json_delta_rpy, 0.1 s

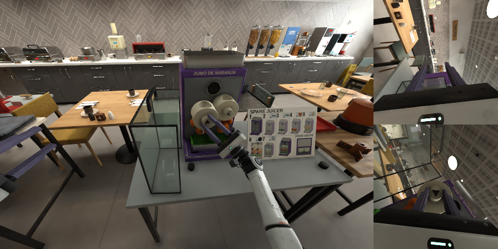R 649 -53 285, 59 71 40, 10 -55 83, 43. L 432 483 343, 99 -11 1, -1 2 100, 61. Base. Head 4 36. Camera 158 6 622, 81 5 -59, 7 -100 0

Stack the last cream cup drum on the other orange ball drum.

{"right": {"position": {"x": 13.6, "y": 2.8, "z": -0.2}, "grip": 0.24}}
